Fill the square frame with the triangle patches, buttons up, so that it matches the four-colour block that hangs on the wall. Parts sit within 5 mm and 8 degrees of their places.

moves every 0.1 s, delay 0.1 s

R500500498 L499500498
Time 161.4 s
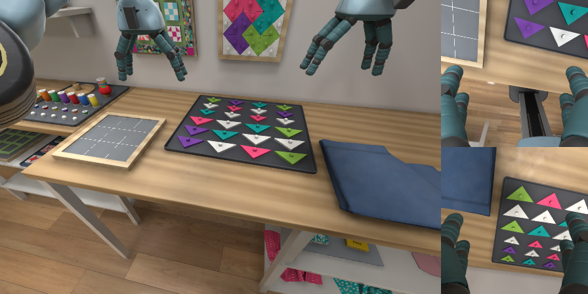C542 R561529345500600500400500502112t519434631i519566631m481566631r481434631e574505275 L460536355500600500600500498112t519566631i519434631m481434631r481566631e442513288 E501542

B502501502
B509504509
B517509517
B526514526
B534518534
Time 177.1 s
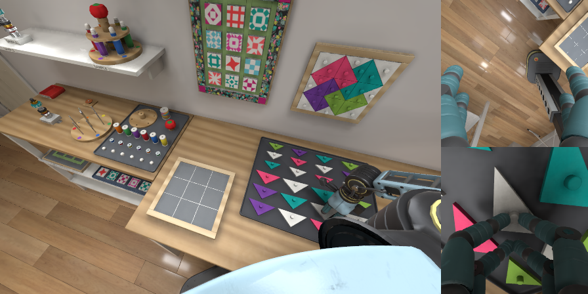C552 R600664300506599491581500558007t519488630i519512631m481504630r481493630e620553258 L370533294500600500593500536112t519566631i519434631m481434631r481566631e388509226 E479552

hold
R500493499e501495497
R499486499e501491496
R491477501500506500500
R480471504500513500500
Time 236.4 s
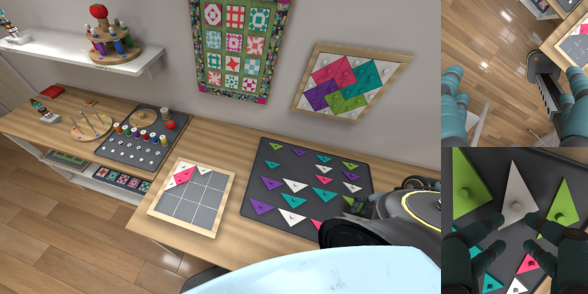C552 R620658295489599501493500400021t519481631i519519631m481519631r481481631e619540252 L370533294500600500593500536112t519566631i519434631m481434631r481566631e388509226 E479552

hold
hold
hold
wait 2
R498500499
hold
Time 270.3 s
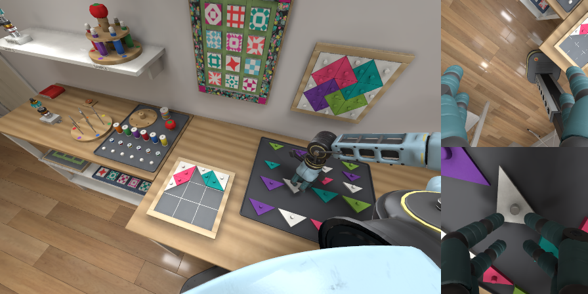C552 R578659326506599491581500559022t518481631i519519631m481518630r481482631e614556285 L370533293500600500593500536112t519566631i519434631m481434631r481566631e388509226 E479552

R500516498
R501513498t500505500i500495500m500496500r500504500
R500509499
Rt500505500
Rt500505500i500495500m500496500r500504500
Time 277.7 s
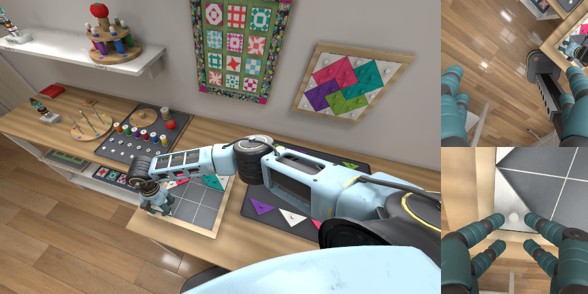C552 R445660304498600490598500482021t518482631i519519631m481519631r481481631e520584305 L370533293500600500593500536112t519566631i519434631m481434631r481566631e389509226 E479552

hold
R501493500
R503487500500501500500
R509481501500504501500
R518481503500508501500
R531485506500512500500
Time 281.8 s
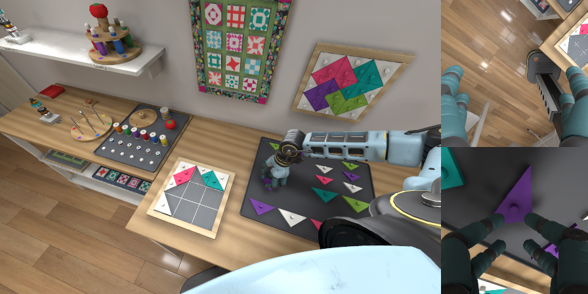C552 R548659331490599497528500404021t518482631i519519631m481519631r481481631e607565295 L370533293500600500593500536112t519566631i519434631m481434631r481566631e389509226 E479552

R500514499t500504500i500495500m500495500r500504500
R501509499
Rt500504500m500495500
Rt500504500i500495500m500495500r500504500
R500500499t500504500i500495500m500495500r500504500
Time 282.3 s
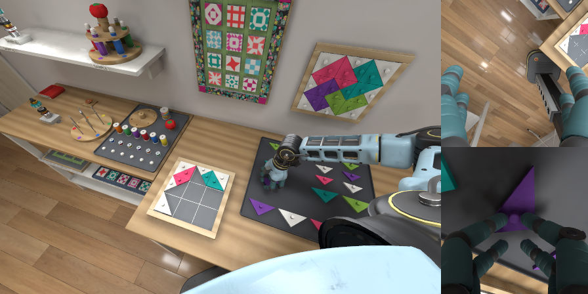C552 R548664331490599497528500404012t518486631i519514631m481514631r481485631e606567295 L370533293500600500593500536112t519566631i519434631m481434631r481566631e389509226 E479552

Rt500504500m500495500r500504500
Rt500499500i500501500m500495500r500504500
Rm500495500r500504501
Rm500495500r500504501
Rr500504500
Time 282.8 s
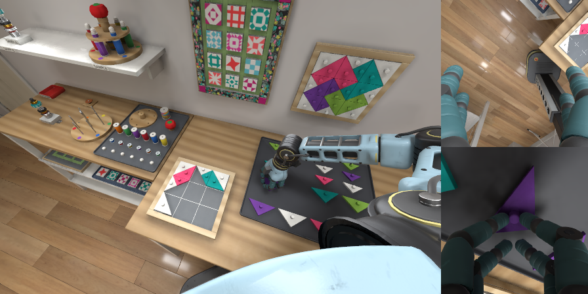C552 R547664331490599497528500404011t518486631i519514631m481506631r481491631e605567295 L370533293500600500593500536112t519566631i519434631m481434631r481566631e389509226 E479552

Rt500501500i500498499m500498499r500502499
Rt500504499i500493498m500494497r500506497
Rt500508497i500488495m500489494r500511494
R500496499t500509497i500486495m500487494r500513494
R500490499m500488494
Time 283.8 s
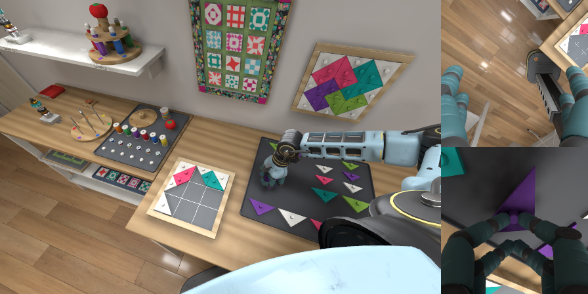C552 R543656329490599496541500409007t518488631i519511631m481504631r481493631e606565296 L370533293500600500593500536112t519566631i519434631m481434631r481566631e388509226 E479552

R447487483500459500500e473514526
R442494482500458500500e463518531
R440498482500458500500
R440499482500457500500
R440499483500457500500
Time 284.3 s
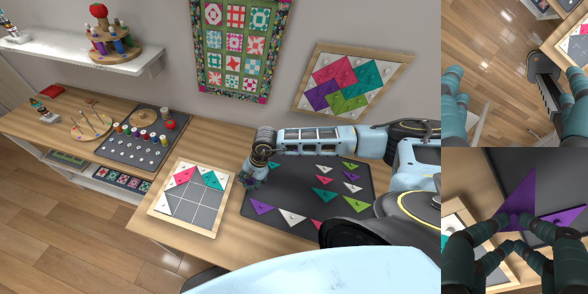C552 R520651322495599491587500450007t518488631i519511631m481504631r481493631e592572307 L370533293500600500593500536112t519566631i519434631m481434631r481566631e389509226 E479552

R440499483500458500500
R440499484500458501500
R440499485500458501500
R440499486500458501500
R441499486501457501500
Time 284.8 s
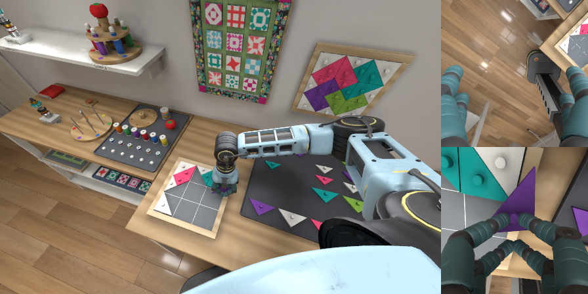C552 R498651317501599489600500501007t518488631i519511631m481504631r481493631e569578316 L370533293500600500593500536112t519566631i519434631m481434631r481566631e389509225 E479552

R441499487501457501500
R440499487501458501500
R440499488500458500500
R442498490500458500500
R446499491500457501500
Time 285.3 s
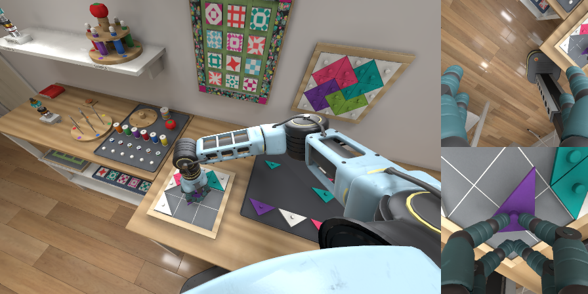C552 R471652312508599491579500562007t518488631i519511631m481504631r481493631e542579317 L370533293500600500593500536112t519566631i519434631m481434631r481566631e389509225 E479552

R455501493500460501500
R466505496501465501500
R479511498501475501500
R490517499501485501500
R496517499
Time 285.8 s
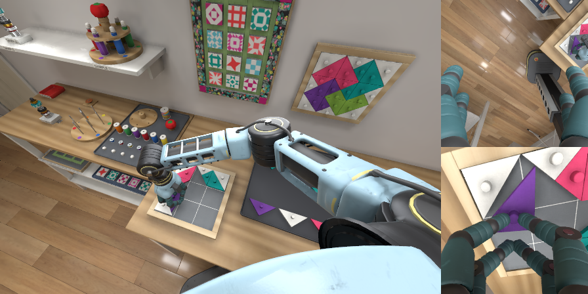C552 R458654311511599495546500589007t518488631i519511631m481504631r481493631e526578312 L370533293500600500593500536112t519566631i519434631m481434631r481566631e389509226 E479552

R500512499
hold
hold
hold
hold
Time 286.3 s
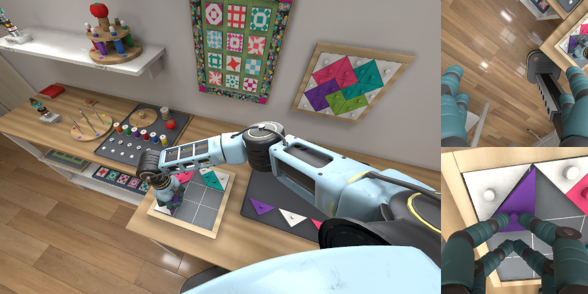C552 R458658311510599496543500590007t518488631i519511631m481504631r481493631e525580311 L370533293500600500593500536112t519566631i519434631m481434631r481566631e389509226 E479552

hold
hold
R502499500
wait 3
R502500500500498499500
R502500500500496499500
R502501499
R502502499
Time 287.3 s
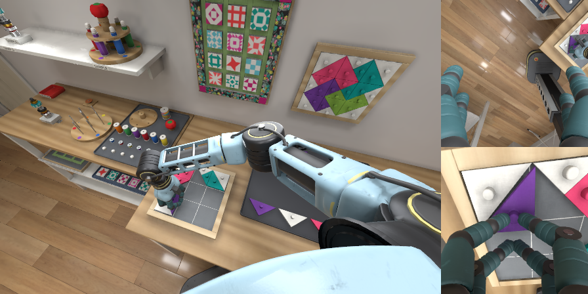C552 R458658311511599496540499592007t518488631i519511631m481504631r481493631e525580311 L370533293500600500593500536112t519566631i519434631m481434631r481566631e389509226 E479552

R502504499
R502506500
R500506500
R499505500t500506498i500490496m500491496r500509496
R499503499t500502500i500497499m500497499r500503499
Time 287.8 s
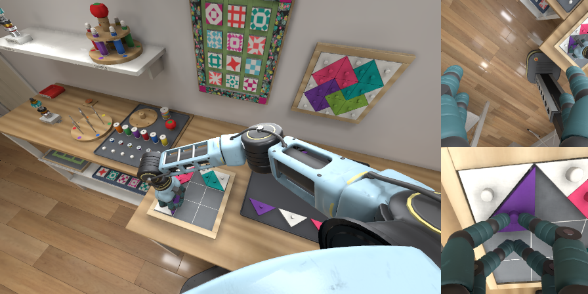C552 R458660311511599496539499592008t518488631i519511631m481504631r481493631e524580310 L370533293500600500593500536112t519566631i519434631m481434631r481566631e389509226 E479552

Rt500499500i500501500m500501500r500499500
R501499499t500497500i500503500m500503500r500497500
R501497499t500495500i500505500m500505500r500495500
Rt500492500i500508500m500512500r500491500
Rt500497500i500505500
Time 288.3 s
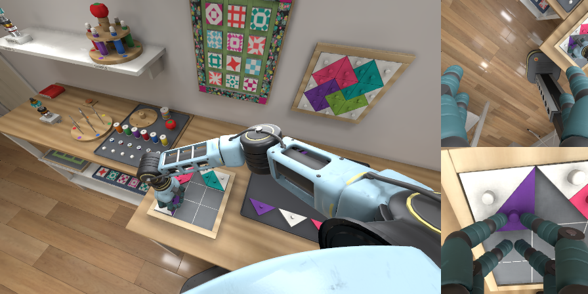C552 R457660311511599496539499592018t518482631i519516631m481510631r481488631e524580310 L370533293500600500593500536112t519566631i519434631m481434631r481566631e389509226 E479552

Rr500494500
Rm500504500
hold
Rr500499500
R502496500
R502490499
R506484499500504500500
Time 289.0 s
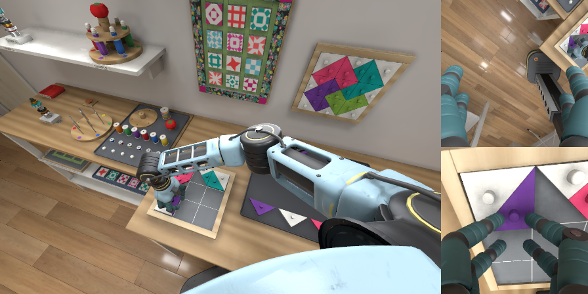C552 R457659311511599496539499592022t518481631i519519631m481518631r481482631e524580311 L370533293500600500593500536112t519566631i519434631m481434631r481566631e389509226 E479552

R514480497500510500500
R528483496500518500500
R544489494500525500500
R559495493500531500500
R571498491499534500500
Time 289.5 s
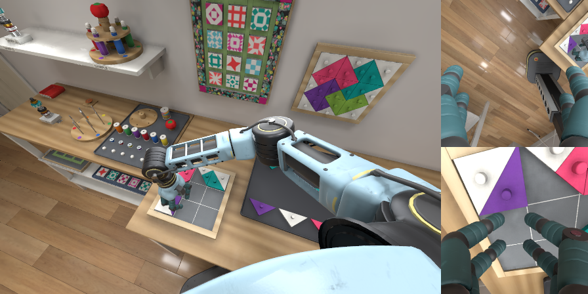C552 R467653309510599494557499582022t518481631i519519631m481518631r481481631e538578316 L370533293500600500593500536112t519566631i519434631m481434631r481566631e389509226 E479552

R578499491499535500500
R581500491499535500500
R582500491500536500500
R582500491500536499500
R582500491500536499500
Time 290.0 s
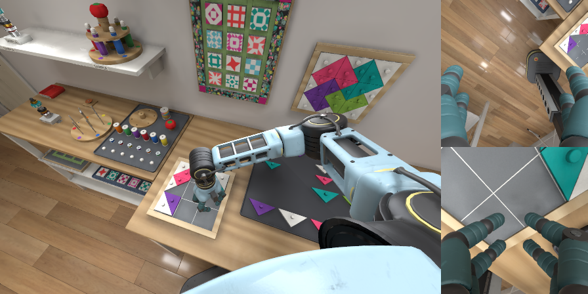C552 R496653306505599491589500546022t518481631i519519631m481518631r481481631e571577316 L370533293500600500593500535112t519566631i519434631m481434631r481566631e389509225 E479552

R582500492499535499500
R579501493499535500500
R573501494499535500500
R561504494500533499500
R546508496500529499500
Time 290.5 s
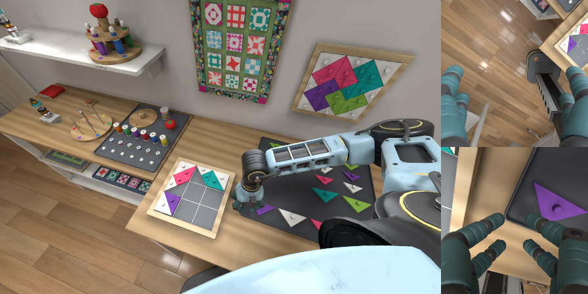C552 R527653304499599489600501499022t518481631i519519631m481518631r481481631e600569301 L370533293500600500593500536112t519566631i519434631m481434631r481566631e389509226 E479552

R530512497500522499500
R516512499
R507509499
hold
R501502499
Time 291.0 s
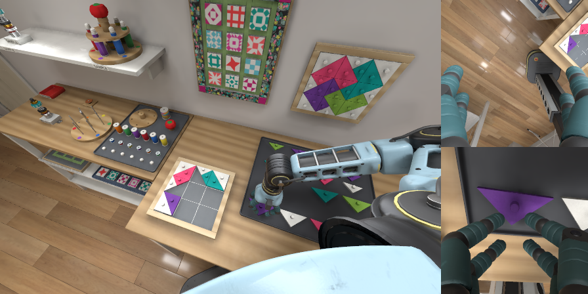C552 R537658303497599490597500475022t518481631i519519631m481518631r481481631e605567297 L370533293500600500593500536112t519566631i519434631m481434631r481566631e389509226 E479552

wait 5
R500500499
hold
R500500499
hold
hold
R499508500
R499515500
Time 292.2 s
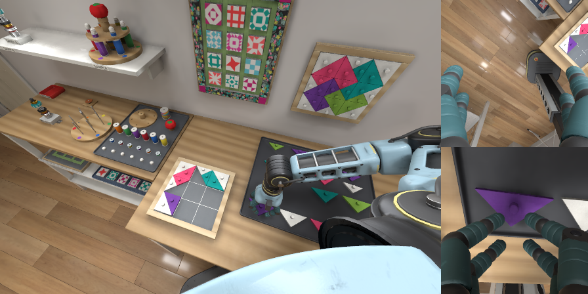C552 R536658303498599490597500475022t518481631i519519631m481518631r481481631e604567297 L370533293500600500593500536112t519566631i519434631m481434631r481566631e389509226 E479552

R499517500
R500514500t500505500i500495500m500495500r500505500
R500509499
Rt500505500i500495500m500495500r500505500
Rt500505500i500495500m500495500r500505500
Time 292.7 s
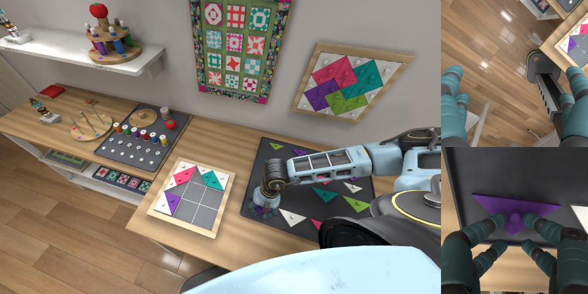C552 R536664303498599489597500475014t518486631i519515631m481515631r481485631e602570298 L370533293500600500593500536112t519566631i519434631m481434631r481566631e389509226 E479552

Rt500505500i500495500m500495500r500505500
Rt500503500i500499500m500495500r500505500
Rt500500499m500495500r500505500
Rm500495500r500505500
Rt500502499i500498499m500497500r500503500
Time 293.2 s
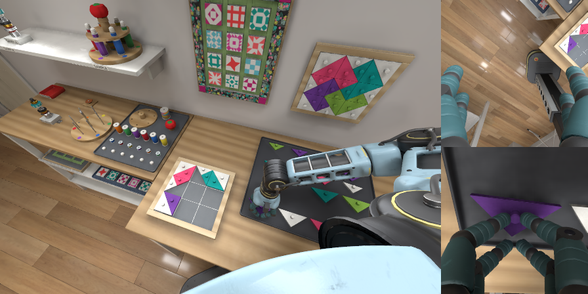C552 R536664303498599490597500475010t518488631i519514632m481507631r481492631e602570298 L370533293500600500593500536112t519566631i519434631m481434631r481566631e389509226 E479552

Rt500506499i500493498m500496498r500504498
Rt500509497i500488496m500491495r500508495
Rt500510496i500485494m500488493r500511493
Rr500511494
R501496499
R501490499m500490495
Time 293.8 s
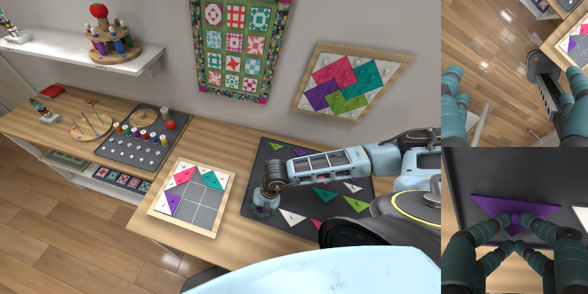C552 R536664303498599490597500475007t518490631i519513631m481505630r481494630e602570298 L370533293500600500593500536112t519566631i519434631m481434631r481566631e389509226 E479552

R497482500500498500500
R490474502500495500500
R478471504500491500500
R466473506500486500500e478503522
R454480509500483500500
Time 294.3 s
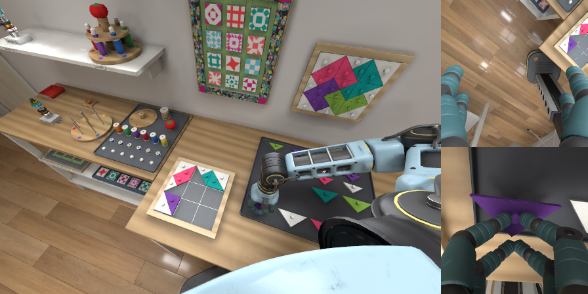C552 R530654305498599490599500483007t518490631i519513631m481505630r481494630e601569301 L370533293500600500593500536112t519566631i519434631m481434631r481566631e388509226 E479552

R445488511500482500500
R439494513500482500500
R435497513500482500500
R435499513500482500500
R434499512501481501500
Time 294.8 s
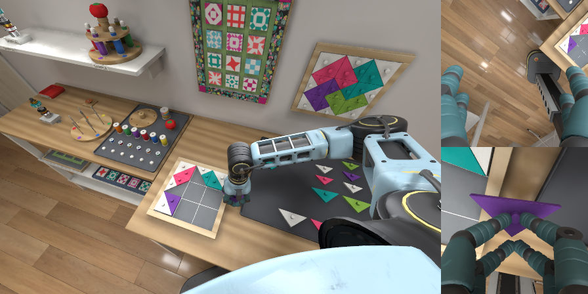C552 R507652310502599489600499509007t518490631i519513631m481505630r481494630e579575313 L370533293500600500593500536112t519566631i519434631m481434631r481566631e389509226 E479552

R435499513501481501500
R435499513501481501500
R435499514501482501500
R435499514500482501500
R437499514501482501500
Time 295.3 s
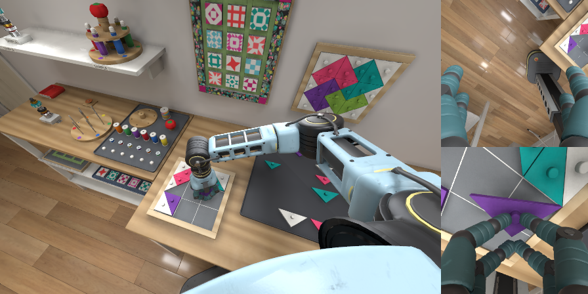C552 R481652316505599490594499534007t518490631i519513631m481505630r481494630e553578318 L370533293500600500593500536112t519566631i519434631m481434631r481566631e389509225 E479552

R442499513501482501500
R452501511501483501500
R464506509501485501500
R477512506501489501500
R488518504501493501500
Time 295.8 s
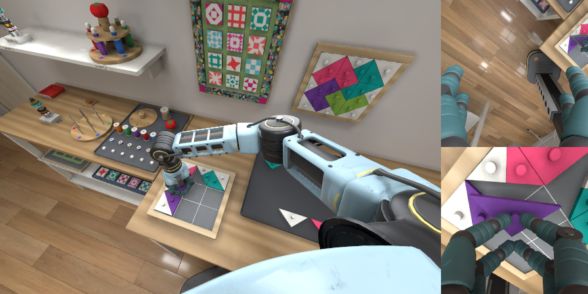C552 R461654320507599491583499555007t518490631i519513631m481505630r481494630e532578315 L370533293500600500593500536112t519566631i519434631m481434631r481566631e389509225 E479552

R496518502
hold
hold
R502502499
hold
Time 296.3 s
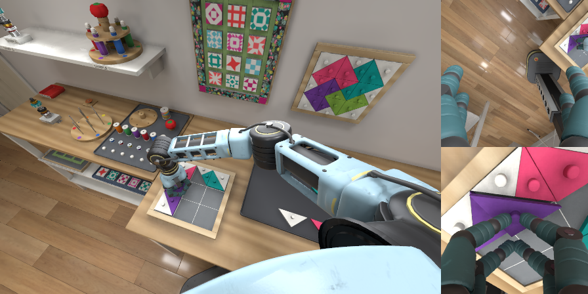C552 R460658321507599491582499557007t518490631i519513631m481505630r481494630e529580313 L370533293500600500593500535112t519566631i519434631m481434631r481566631e389509225 E479552

hold
hold
hold
R502499500
hold
hold
R502499499
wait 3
R501500499
R501501498
R501503498
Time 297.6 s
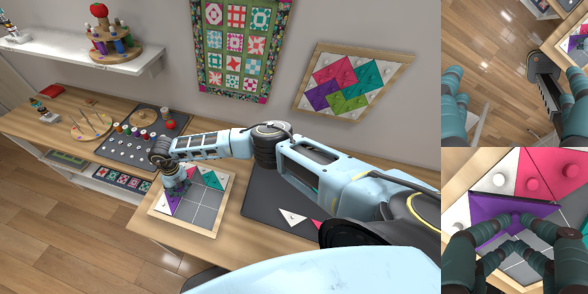C552 R461658321506599491582499557007t518490631i519513631m481505630r481494630e530580313 L370533293500600500593500536112t519566631i519434631m481434631r481566631e389509225 E479552

R500505499
R499505499
R498505500t500506498i500489496m500492497r500508497
R498503500t500502499i500496499m500497499r500503499
Rt500499500i500501500m500501500r500499500
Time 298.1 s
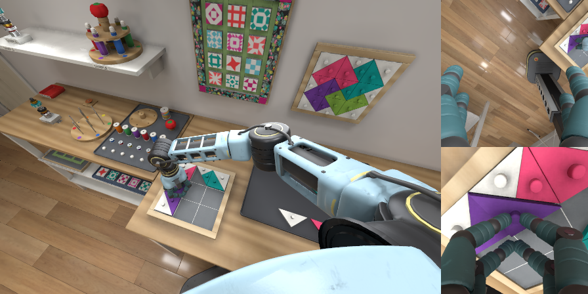C552 R460660320507599491582499557008t518489631i519513632m481506630r481493630e528581312 L370533293500600500593500536112t519566631i519434631m481434631r481566631e389509225 E479552

R500499499t500497500i500503500m500503500r500497500
R501497499t500495500i500505500m500505500r500495500
Rt500492500i500508499m500510500r500491500
Rt500495500i500504500m500510501r500491501
Ri500501500
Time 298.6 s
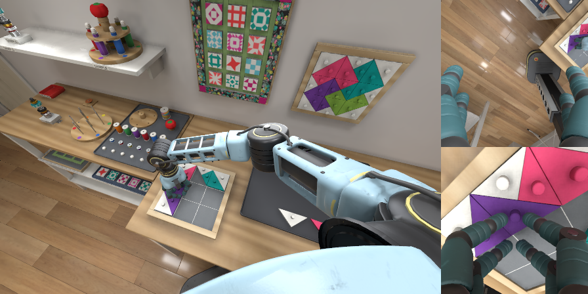C552 R460660320506599491582499557021t518482631i519519631m481513631r481487630e528581312 L370533293500600500593500536112t519566631i519434631m481434631r481566631e389509225 E479552

Rm500504500
Rr500498500
hold
R501496499
R501490499
R505484498
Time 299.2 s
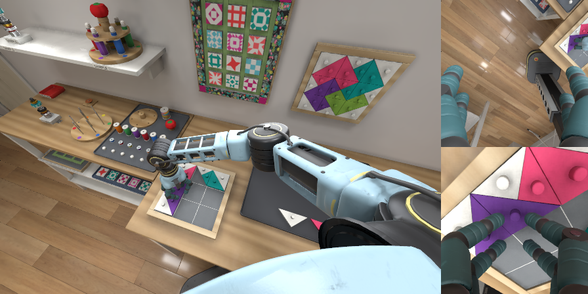C552 R459658320506599492582500557022t518481631i519519632m481518631r481482631e528580312 L370533293500600500593500536112t519566631i519434631m481434631r481566631e389509225 E479552

R513481496500501500500
R525484493500502500500
R538489490500503500500
R550495486499504500500
R560498484499505500500
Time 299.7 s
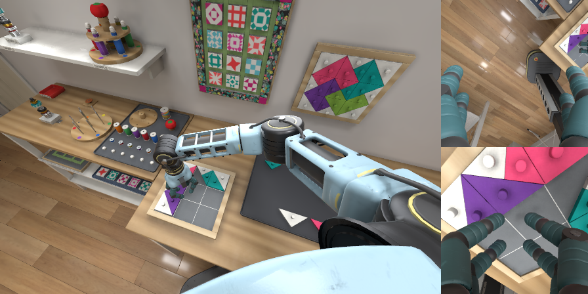C552 R469653318506600492584500554022t518481631i519519632m481518631r481482631e540578317 L370533293500600500593500536112t519566631i519434631m481434631r481566631e389509225 E479552

R566500482499505500500
R569500481499505500500
R570500480499504499500
R570500479499504499500
R570500480499504499500
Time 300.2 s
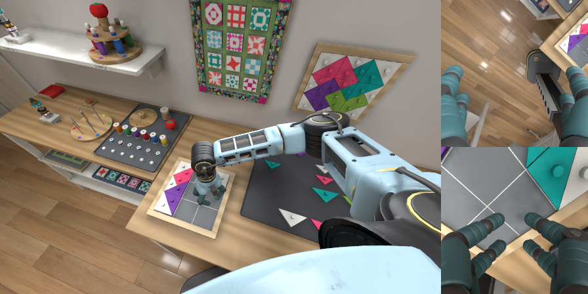C552 R495653311505600491587500549022t518481631i519519632m481518631r481482631e566577317 L370533293500600500593500536112t519566631i519434631m481434631r481566631e389509225 E479552

R570500480499505499500
R570500480500505499500
R570500480500505499500
R570500480499504499500
R570500480499504499500
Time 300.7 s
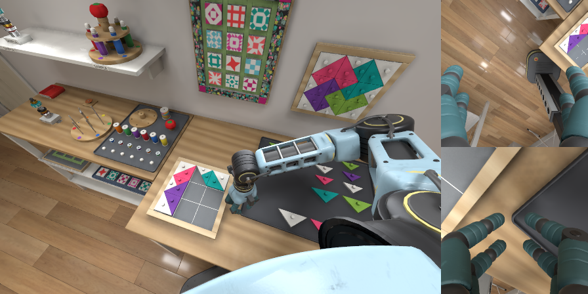C552 R523653303504600491590500543022t518481631i519519632m481518631r481482631e592571307 L370533293500600500593500536112t519566631i519434631m481434631r481566631e389509226 E479552

R569500480499504500500
R569500480500504500500
R569500480500504499500
R569500480500505499500
R568500480500505499500
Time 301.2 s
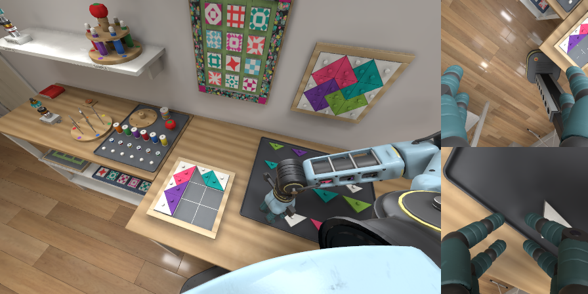C552 R550653295503599490593500538022t518481631i519519632m481518631r481482631e612559287 L370533293500600500593500536112t519566631i519434631m481434631r481566631e389509226 E479552

R568500481500505499500
R568499481500504499500e518462443
R569499481500504499500
R566500481500504500500
R561500482500505500500
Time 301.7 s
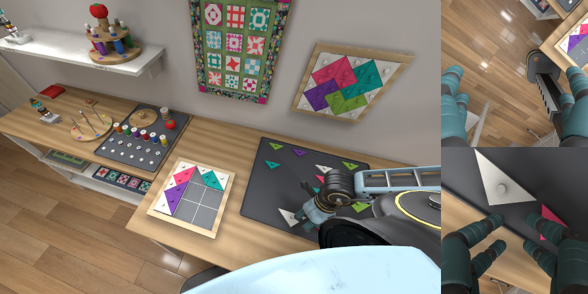C552 R577654288503599490595500532022t518481631i519519632m481518631r481482631e620543265 L370533294500600500593500536112t519566631i519434631m481434631r481566631e388509226 E479552

R552503485500504500500
R540508488500504499500
R527512492
R515512496
R506509498
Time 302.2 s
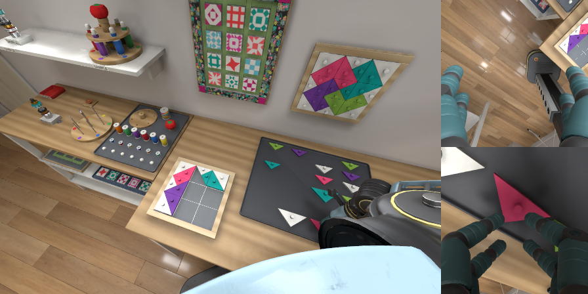C552 R593657284503599490596500527022t518481631i519519632m481518631r481482631e619538259 L370533294500600500593500536112t519566631i519434631m481434631r481566631e388509226 E479552

R502505499500500500500
hold
hold
hold
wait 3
R499499499
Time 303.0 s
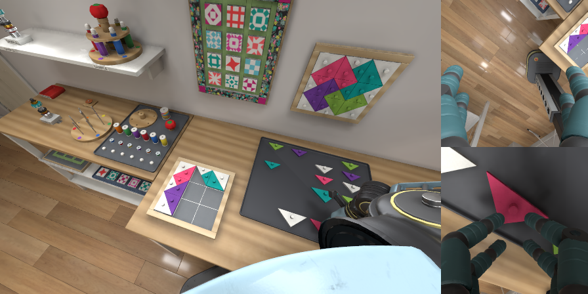C552 R593658284503599490596500527022t518481631i519519632m481518631r481482631e619538260 L370533294500600500593500536112t519566631i519434631m481434631r481566631e388509226 E479552

R498500498
hold
R499500499
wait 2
R501507499
R501513499
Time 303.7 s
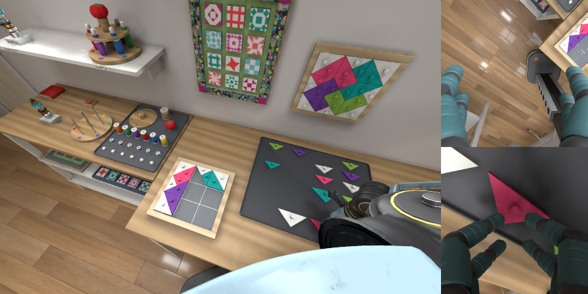C552 R593659284503599490596500527022t518481631i519519632m481518631r481482631e619539261 L370533294500600500593500536112t519566631i519434631m481434631r481566631e388509226 E479552

R501516499
R500513499t500505500i500494499m500496500r500505500
R500509499
Rt500505500i500494500m500496500
R500502499t500505500i500495500m500496500r500505500
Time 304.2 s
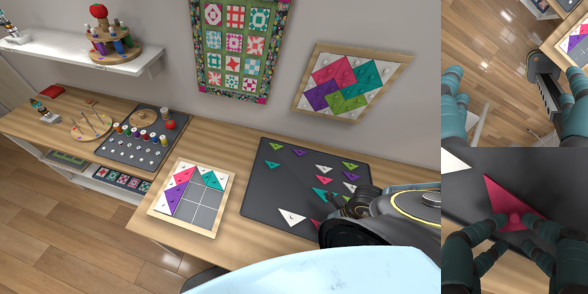C552 R593664284503599490596500527011t518486631i519514631m481515631r481486631e619542264 L370533294500600500593500536112t519566631i519434631m481434631r481566631e388509226 E479552

Rt500505500i500495500m500496500r500505500
Rt500500499i500500499m500496500
Rt500499499i500500499m500496500r500505500
Rm500496500r500505500
Rm500496500r500505500
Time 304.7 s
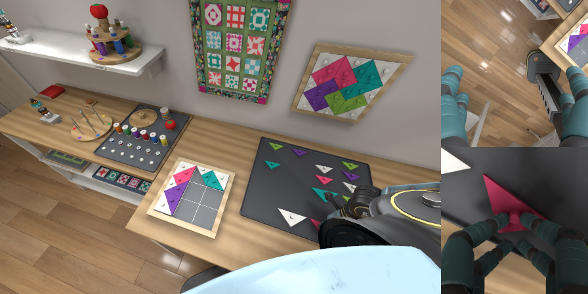C552 R593664284503599490596500527011t518487631i519514631m481510631r481492631e619542265 L370533294500600500593500536112t519566631i519434631m481434631r481566631e388509226 E479552

Rm500496500
Rt500499500m500495500
Rt500503499i500496499m500496498r500505498
Rt500506498i500490497m500491496r500510495
R500496499t500509497i500487495m500488493r500514493
R500490499e501493489
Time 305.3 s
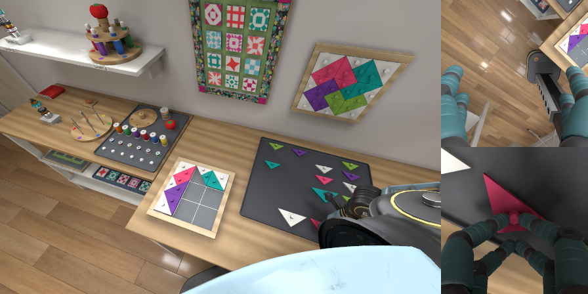C552 R593664284503599490596500527008t518488630i519512630m481507631r481495631e619542265 L370533294500600500593500536112t519566631i519434631m481434631r481566631e388509226 E479552

R497481500500501500500
R490474503500503500500
R477472508500506500500i500488495
R464474513500508500500
R452480519500509500500
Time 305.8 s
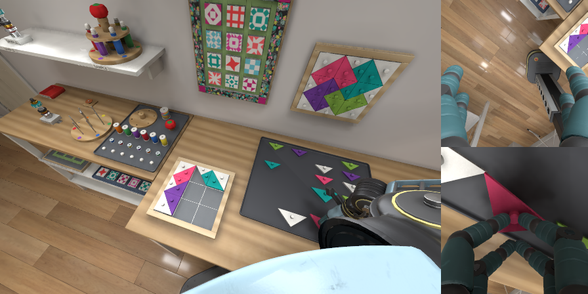C552 R587654286502599490597500522007t518488630i519512630m481506630r481495631e619539260 L370533294500600500593500536112t519566631i519434631m481434631r481566631e388509227 E479552

R443488522500510500500
R438495525500511500500
R435498525500511501500
R434499526500511501500
R434499526501510501500
